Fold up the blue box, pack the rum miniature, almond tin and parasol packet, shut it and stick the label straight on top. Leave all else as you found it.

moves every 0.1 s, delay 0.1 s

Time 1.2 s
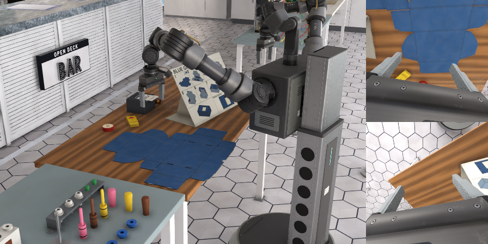C523 R614679896500600500436500423110e672597872 L468684749500600500436500423110e496606694

hold
R500499500 L500499500
R500496500e500496500 L500496500e500496500
R500491500e500491500 L500491500e500491500
R500486500e500486500 L500486500e500486500
R500482499e500482500 L500482500e500482500
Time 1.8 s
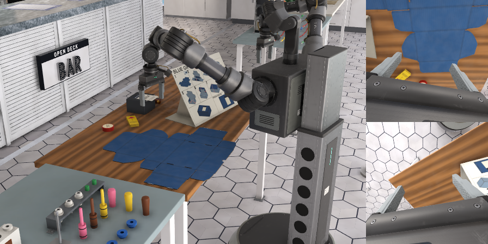C523 R614676896500600500436500423110e672594871 L468681749500600500436500423110e496603694

R500479500e500479500 L500479500e500479500
R500475500e500477499 L501475500e501476500
R501473500e500476498 L501473500e502476500
R501476500e500477499 L500476500e501477500
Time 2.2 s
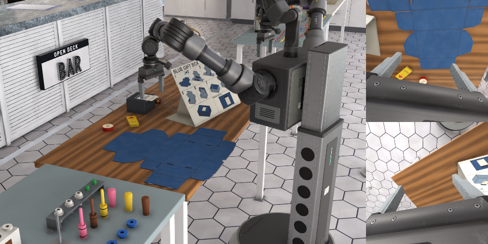C523 R614667896500600500436500423110e672584871 L468672749500600500436500423110e496593694

R500477500e500477499 L500477499e500478500
R500479500e500479500 L500479499e500479500
R500480500e500480500 L500480500e500480500
R500480500e500480500 L500479500e500479500
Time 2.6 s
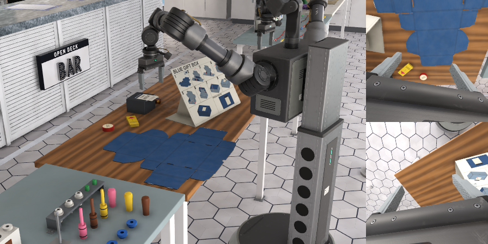C523 R614657896500600500436500423110e672575871 L468662749500600500436500423110e496584694

R500479500e500479500 L500479500e500479500
R500478500e500478500 L500478500e500478500
R500479500e500479501 L500480500e499479500
R500478500e500478500 L500478500e500478500
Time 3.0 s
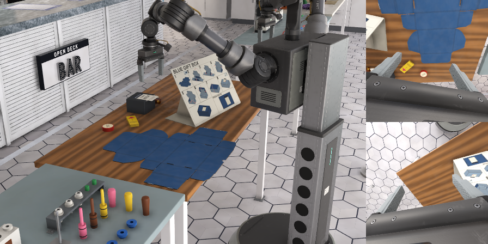C523 R614648896500600500436500423110e672566871 L468653749500600500436500423110e496575694

R500479500e500479500 L500479500e500479500
R500478500e500479500 L500478500e500479500
R500480499e500479500 L500479500e500479500
R500478500e500478500 L500478500e500478500
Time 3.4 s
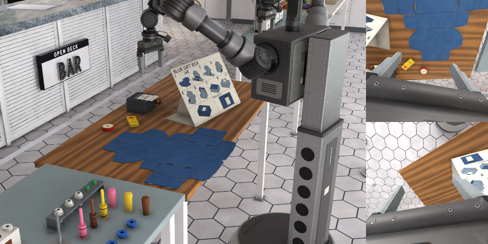C523 R614639896500600500436500423110e672557871 L468644749500600500436500423110e496566694

R500479500e500479500 L500480499e500479500
R500479500e500479500 L500479500e500479500
R500479500e500479500 L500478500e500479500
R500479500e500479500 L500479500e500479500
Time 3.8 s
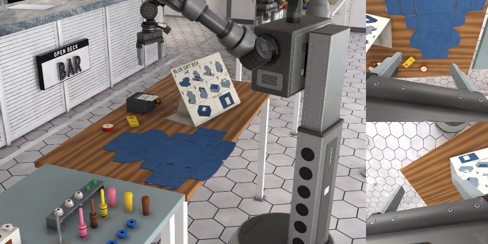C523 R614630896500600500436500423110e672548871 L468635749500600500436500423110e496557694

R500479500e500479500 L500480500e500479500
R500479499e500479500 L500479500e500479500
R500479499e500479500 L500478500e500479500
R501480500e500480501 L500480500e499480499
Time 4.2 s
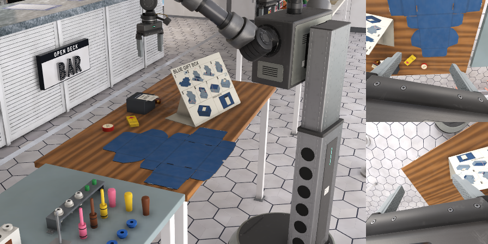C523 R614621896500600500436500423110e671539871 L468626749500600500436500423110e496548694

R501479500e500479501 L501480500e499479499
R500479500e500479501 L501479500e500479500
R500481500e500480501 L500480500e499479500
R500485500e500482503 L500485499e498482499
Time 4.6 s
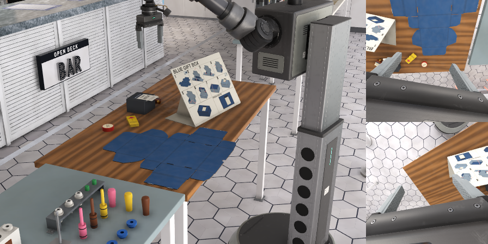C523 R614613896500600500436500423110e672531871 L468618749500600500436500423110e496539694

R500490500e500487502 L500490499e498488499
R500494500e500493500 L500494500e499494500
Le500498501
hold
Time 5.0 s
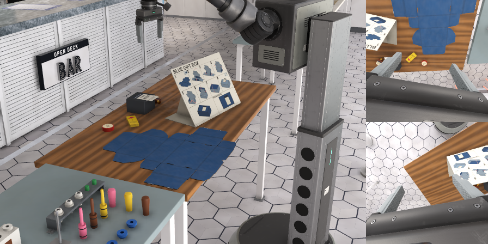C523 R614609896500600500436500423110e672527872 L468614749500600500436500423110e496536694

hold
R490505493499491515493 L503508492513507501489
R479511486498481531486 L506516484526514503478
R477511480497476539500 L511519478533517504500
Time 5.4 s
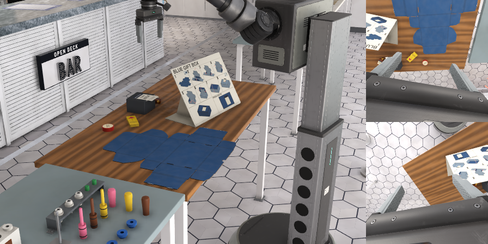C523 R611611895487599498443491418099e684536875 L468617748500599511431508428110e495544677

R478507478497476539494 L512516478533517504468
R477509480497476539500 L511518481532517504500
R475510483497477539493 L509518484531517504487
R475510484496477538500 L509519486530518505500
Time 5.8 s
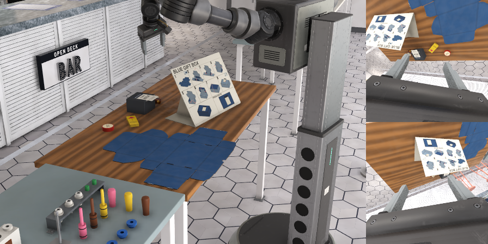C523 R602615886439577481488467406084e706573882 L473624739502583555415531457071e501578643

R479507482497478537493 L510518488527517506494
R485505483498481532500 L510517491520515507500
R489503485498484526500e502531497 L509514495514513509500
R490504488498485523493e499508499 L509513499511512510500
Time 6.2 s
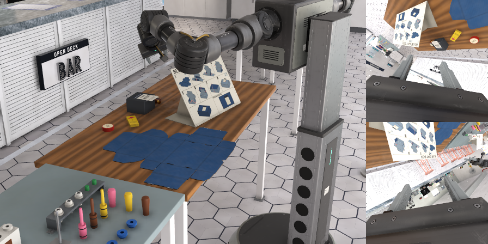C523 R594617879419540457532469411076e709600882 L477631734512560579406532490061e510605634

R491505489498486523500e493523502 L509516504508512512500e509516496
R491504489498485525500e484546503 L509519509505512515500e505505497
R491505487497484526494 L511521513503512518500
R491507486498482527500 L513524518503514523500
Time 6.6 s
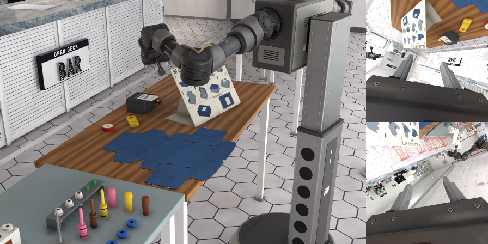C523 R590620874422510438560483422063e704615883 L481638737515554583401513510061e512610633

R491509483500479529500 L515528522503516528500
R492507486501483522500 L511523516501512521500
L504511507500505510500e497502503
Le501511502
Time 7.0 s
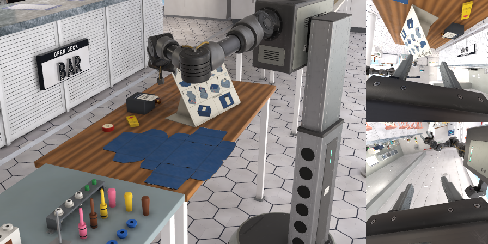C523 R586622868440486421579506439063e690628886 L485648744513557581406482528061e511608634

R503500498501499500497 L502499500501500501500e501512502
R501507494505493502500 L506508506501505508500e498505503
R497516490510487504500 L509518515500510517500e493497505
R495520488514483503500 L509523519500512522500
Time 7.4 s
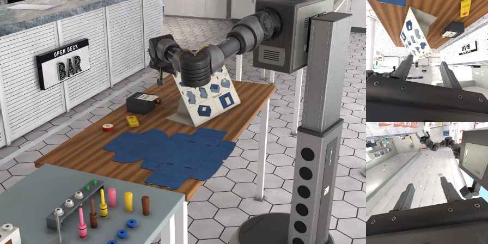C523 R587624866446488417583511445060e684624890 L487650745512557582409474532061e510611635

R497522488517484499500 L509522518501512521500e492504508
R500521488520485495500 L510519515501511519500e495517509
R502522488522486493500 L512517514500511518500
R502527487526483491500 L515520517499515520500
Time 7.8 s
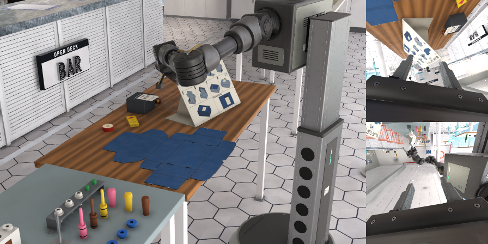C523 R585634862466511406593519469060e668610898 L491659753509559580427449545061e507616639

R502535486532479488500e445456510 L519524522497520523500
R501539488536476487500e440449506 L521524524493523522500
R502539489538475487500e439445499 L524522523489526520500
R502537490537476487500e437446492 L526519521486528517500
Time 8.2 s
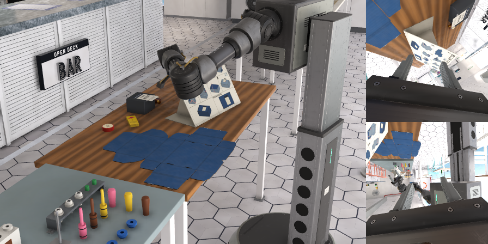C523 R586648856500555417599509505060e645591900 L500668762512567573462435566061e501631654

R502535491536477489500e434451483 L527517520485528516500e466507565
R498535490533478496500e440467480 L527516520484528516500e463492569
R492536487529478505500e450486481 L526515519483528515500e465483575
R484538482522476515500 L526515519483528515500e470475582
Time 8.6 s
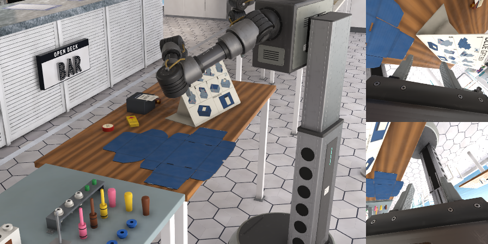C523 R586663852528586458592488537060e620577893 L511676770520585550509448585061e487631683

R478539477516475524500 L526514520483529515500e475464587
R474540473511474531500e485528497 L525515519482529516500e481455591
R472537471509474533500e490535499 L523514517483528515500e495455594
R480525478505481524500 L515509511488519511500e501466566
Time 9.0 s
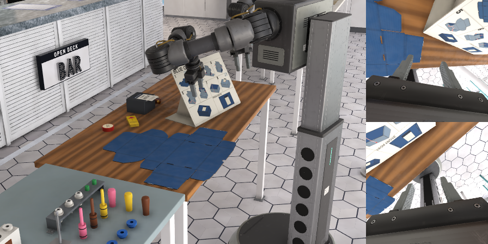C523 R576680842505599486574506567060e611586890 L521683779514597520553476581061e480615721

R491509490502492511500 L505503504494507505500e502486528
Le501498506
L500501497500500499500
hold
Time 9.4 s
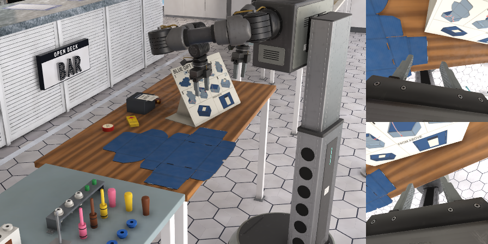C523 R572684838491599490564514576060e610589890 L524684781508599510564487576061e480611728

hold
hold
hold
R500500500
